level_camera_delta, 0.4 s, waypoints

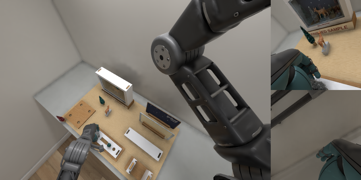R 120 -273 192, -50 -36 79, 21 -93 -29, 96, tips 15 -12 123, 21 106 124, 4 106 125, -13 107 122. L -225 692 141, -1 100 0, 17 0 -98, 32, tips 15 -23 124, 23 -71 125, 6 -71 125, -10 -40 64. Base. Head -36 57. Camera 767, 0 84 54, 100 0 0

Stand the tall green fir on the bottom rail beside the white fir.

Ri500500500r500500500 L498435501500500500505t500503500i500497500m501497500r500500502 B500500500
